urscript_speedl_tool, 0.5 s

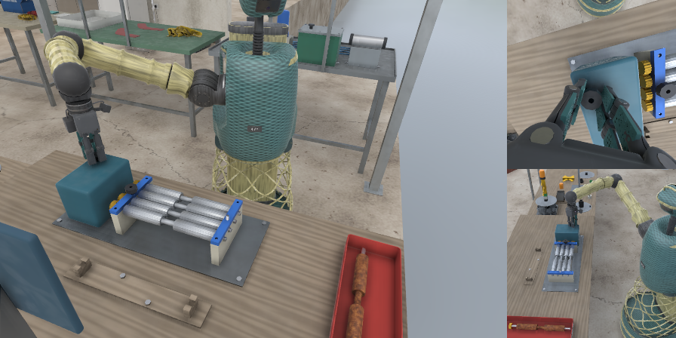R -459 544 814, 0 100 0, 64 0 -77, 29. Base. Camera 703, 2 58 81, 100 -4 0

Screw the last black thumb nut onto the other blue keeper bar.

speedl(in_tool([0.011, 0.025, -0.069, 0.00, 0.01, -0.28]), a=5)
rq_move(255)
set_base([0.000, 0.000, 0.000])
